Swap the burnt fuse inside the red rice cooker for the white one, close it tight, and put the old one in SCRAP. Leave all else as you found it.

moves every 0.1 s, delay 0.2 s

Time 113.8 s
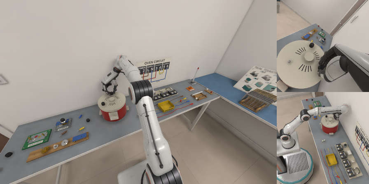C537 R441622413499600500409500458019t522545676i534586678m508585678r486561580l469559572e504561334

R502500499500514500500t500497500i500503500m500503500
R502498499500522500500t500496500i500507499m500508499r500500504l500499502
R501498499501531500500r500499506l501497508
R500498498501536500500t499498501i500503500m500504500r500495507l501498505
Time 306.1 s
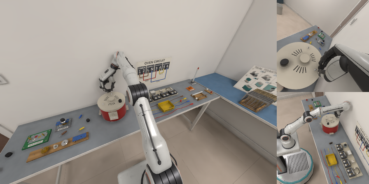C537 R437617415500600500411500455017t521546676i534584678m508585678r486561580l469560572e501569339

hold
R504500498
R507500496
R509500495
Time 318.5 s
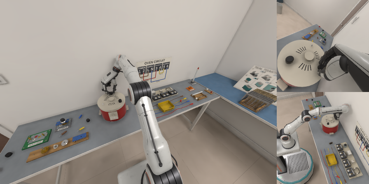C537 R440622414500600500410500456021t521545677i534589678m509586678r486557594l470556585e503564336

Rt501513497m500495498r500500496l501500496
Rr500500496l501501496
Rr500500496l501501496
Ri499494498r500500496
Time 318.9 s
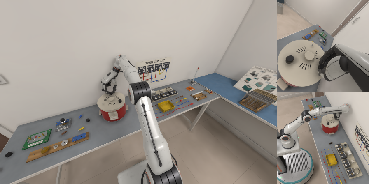C537 R440622414500600500411500455018t521547676i534587678m509586677r486557590l470556581e503565336

Rt501513496i499493498r499501496l500501497
Rm499495498r499501496l500501497
Rr500501496l500501497
R500499498r500501497l500501497
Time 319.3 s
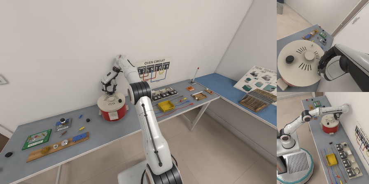C537 R440622414500600500411500455018t521548677i534587678m509586678r486557585l470558576e503565336

hold
Rt501514496m500494498r499502498l500501498
R500498499500503500500t502517495i499492497m500494497
R500499498500511500500r499502499
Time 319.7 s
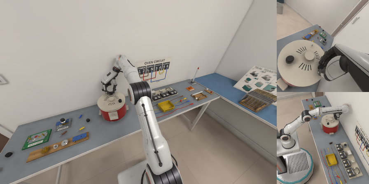C537 R440622413500600500411500455018t521547677i534587678m508585677r486558581l469559573e503564336

R501499498500519500500i499492498r500502499
R501498498500529500500
R500499498501536500500
R500499497501539500500
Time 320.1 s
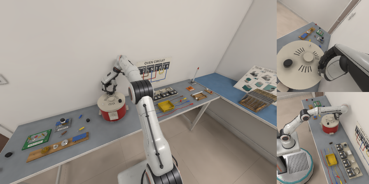C537 R440622413500600499404500474017t520548676i534586678m508585677r486561580l469560572e506555328

R500499497502538500500
R500499498502537500500
R500499498502535500500
R500499498502532500500
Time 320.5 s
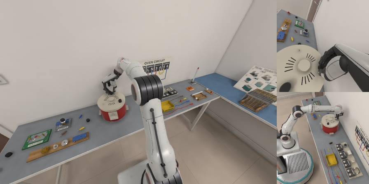C537 R440622413501600499404501530017t519548676i534586678m508585677r486561579l469559572e510543312

R500499498502530500500t505517495
R500499498501528499500
R499499498501525499500
R499499498501524499500
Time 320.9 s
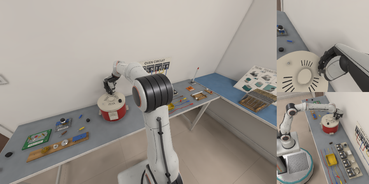C537 R440622413499600499429500570017t520548676i534586678m508586677r486561579l469559572e511538302

R499499499501523499500
R499499499501524499500
R499499499501526499500
R499499499501527499500
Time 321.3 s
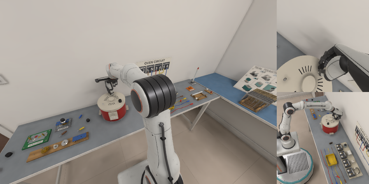C537 R440622413499600499454501589017t520548676i534586678m508585677r486561579l469559572e511537299

R499499500501530498500
R499499500501534498500
R499499500501537498500
R499498500501538499500t506517495i498492497m500494498
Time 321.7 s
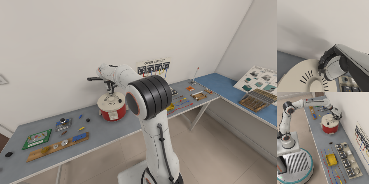C537 R440622413499600499493501600017t520548676i534586678m508585677r486561579l469559572e507538298

R499498501501539499500
R499498501500538498500
R499498501500536498500
R499498501500529499500
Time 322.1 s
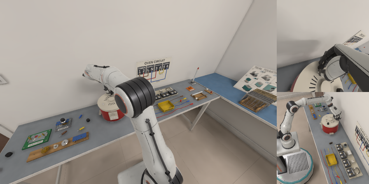C537 R440622413499600500548500588017t521548677i534586678m509585677r486561579l469559572e497543304

R500498501500520499500t503511497i499494498m500496498
R500498501499510499500t501502500i500499500m500499500
R500498501500502500500t500499500i500501500m500501500
R501498501500498500500t500498500i500501500m500501500
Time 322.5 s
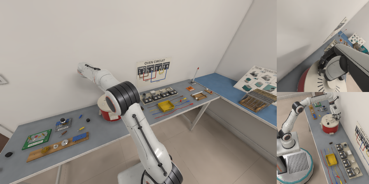C537 R440622413500600500581500559017t521548677i534587678m509586677r486561579l469559572e486553314

R501499501500495500500t501498500i500502500m500502500
R501499500500489500500t501498500i500502500m500502500
R502498499500481500500t501494500i500505500m500506500r500499502l500499502
R502498499500472500500m500506500r500495505l501496504
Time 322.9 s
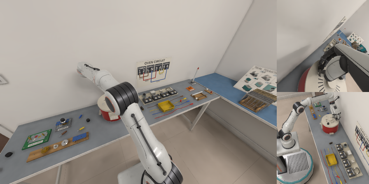C537 R439622413500600500578500562023t521545677i534589678m509588678r486561579l469559572e488551312

R503499500500465501500m500503500r500497508l500498506
R503499499500463501500t500499500r500499505l501499504
R502498498500462501500r500500503l501499508
R502498499500462501500r500500503l501499506
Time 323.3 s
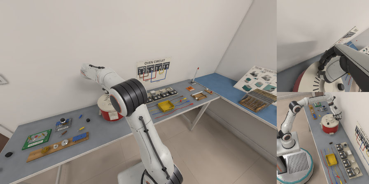C537 R440622413501600499550500586033t521539677i534593678m509594678r486557585l469556576e496544306

R502499499501463502500l501499505
R502499499501467502500r500500503
R502498499500470502500r500500503
R502498500500472502500r500500503
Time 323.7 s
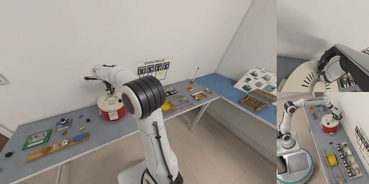C537 R440622413501600500491501600033t521539677i534593678m509593678r486557590l470555584e507537298

R502499500500475502500r500500503
R502499500500477502500
R502498500500477501500
R502499500500476501500
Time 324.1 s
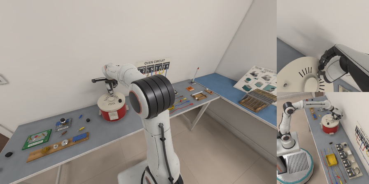C537 R440622413501600500453501588033t521539677i534593678m509593678r486557593l470555584e511537299

R501499500499475502500
R501499500499473502500
R501498500499471501500
R501499500499468501500
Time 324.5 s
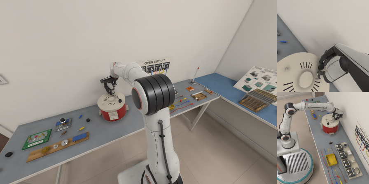C537 R440622413501600500428501569033t521539677i534593678m509593678r486557594l470555584e511538303

R501499500499466501500
R501499500499464502500
R501499500498463501500
R501500500498462501500
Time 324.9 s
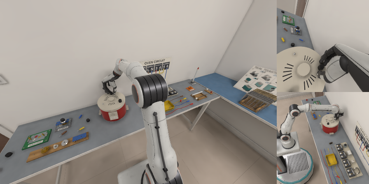C537 R440622413501600501403501522033t521539677i534593678m509593678r486557594l470555584e510545317

R501500500498464500500t500504500i500497500m500497500
R501500500498471500500t500506500i500495500m500495500
R500500499498479500500i500495500
R500500499499489500500t500505500i499495500m500495500
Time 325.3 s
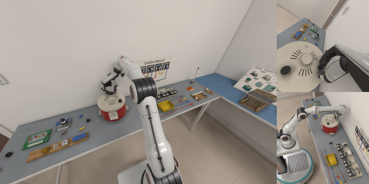C537 R440622414500600501405500469029t521541677i534592678m509591678r486557594l470555584e505559332

R501500499499496500500t500505500i499495500m500495500
Rt500500499i500499500m500495500
Rt500502499i500498499m501500500
Rt501509498i499495499m500498499r500500498l500501499
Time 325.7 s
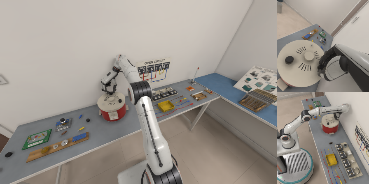C537 R440622413500600501411500455020t521545677i534588679m509586678r486557594l470555584e503564336

Rt501515496i499492498m500495497r500500496l501500496
R501499499t502518495i498491497m499493497r500500496l501501496
Ri498491497r500500496l501501496
R501499499500501500500i498491497m500493497r500500496l501501496
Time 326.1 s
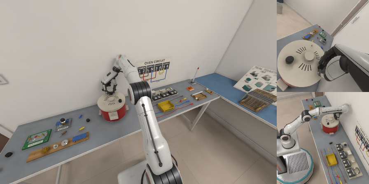C537 R440622414500600500411500455018t521547677i534587679m509585678r486557592l470556583e503564336

R500499499500508500500r500500496
R501499498500517500500r500501496l500501497
R501500498500527500500r499501496l500501497
R501500498501535500500
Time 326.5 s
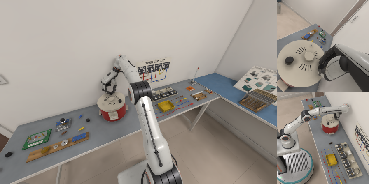C537 R440622413500600500407500463017t521547676i534586678m509584677r486557586l471557577e505560333

R501499498501538500500r499501496l500501497
R501500497502538500500
R500500497502537500500
R500500497502536500500t503517495r500502499l500501499
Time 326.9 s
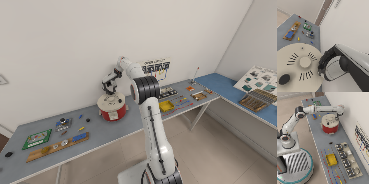C537 R440622413500600499400500506017t521547676i534586678m509585677r486558582l470558574e509549321

R500500498501533499500
R500500498501530499500
R500500498502527499500r500502499
R500500498502525499500
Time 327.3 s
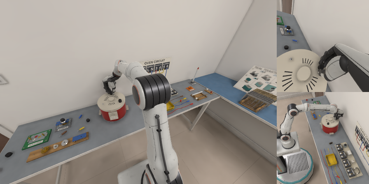C537 R440622413500600499417501556017t521547676i534586678m509585677r486560580l469559572e511540307

R500500498501524499500
R500500498501524499500
R499500498501524499500
R499500499501525499500
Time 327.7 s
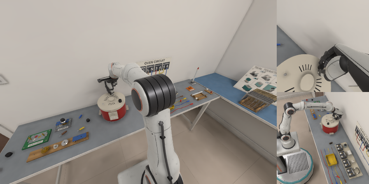C537 R440622413499600499445500583017t521547676i534586678m509585677r486561579l469559572e511537300

R500500499500527499500
R499500499501530498500
R499499499501533498500
R499499500501536498500
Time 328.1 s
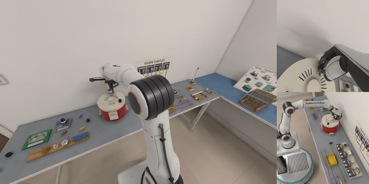C537 R440622413499600499480501598017t521547676i534586678m509585677r486561579l469559572e509537298

R499499500500538499500
R499499500500538499500
R499499501500538498500
R499499501500537498500
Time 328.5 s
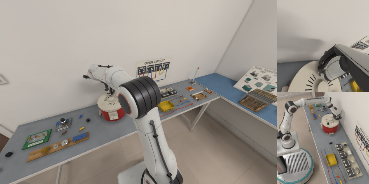C537 R440622413499600500532501595017t521547676i534586678m509585677r486561579l469559572e501541302

R499499501500531499500t504517495
R500499500500522499500t504513497i499493498m500495498
R500499500500511499500t502504499i500498499m500498499
R500499501t500499500i500501500m500501500
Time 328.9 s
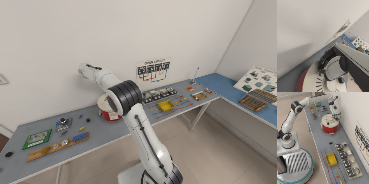C537 R440622413499600500578500563017t520547676i534586678m509585677r486561579l469559572e487552313

R501499501499499500500t500499500
R501499501499496500500t500498500i500502500m500501500
R501499500500490500500t500498500i500502500m500502500
R501499499500483500500t501495500i500506500m500506500r500499502l500499502
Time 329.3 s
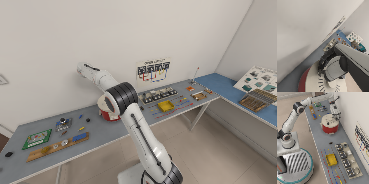C537 R440622413500600500581500559021t520545677i534588678m509586677r486561579l469559572e487553314

R502498499500473500500t501495500m500507500
R502498499500466500500i500503500m500505500r500497508l501497507
R502498499500463501500m500501500r500498505l501499504
R502499499500462502500r500496506l501498507
